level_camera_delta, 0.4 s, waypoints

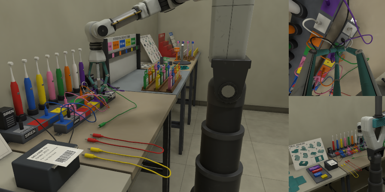R -229 319 1070, 0 100 0, 95 0 -30, 2, tips 0 -7 198, 6 3 198, -7 4 198. Base. Camera 391, 0 31 95, 100 1 0

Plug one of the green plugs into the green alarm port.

R501508500500500499498t500509496i486493495m514492495 B500500500
